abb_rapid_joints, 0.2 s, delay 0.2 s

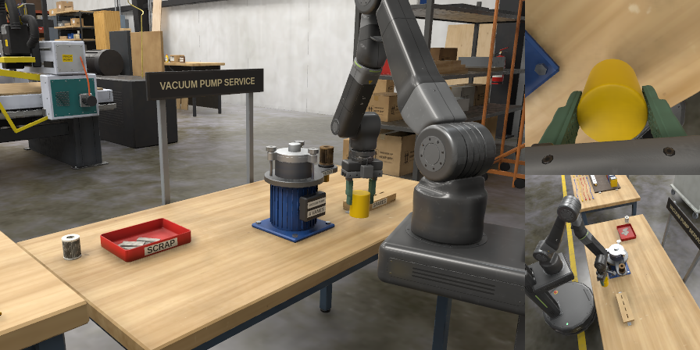R joints 35 46 106 1 29 11, 352 -282 86, 0 1 -100, -73 -69 -1, 57. Torso joints 474. Base. Camera -97 1036 514, 50 -83 -25, -86 -51 0
MoveAbsJ [35.0,45.5,105.8,1.1,28.8,10.6], vmax, fine, tool0;
g_MoveTo 57.0;
Set_torso [473.7];
Set_base [0.0,0.0,0.0];

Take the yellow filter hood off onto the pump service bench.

MoveAbsJ [34.8,50.5,105.7,0.3,23.8,10.5], vmax, fine, tool0;
g_MoveTo 47.8;
Set_base [-0.1,-0.2,0.0];
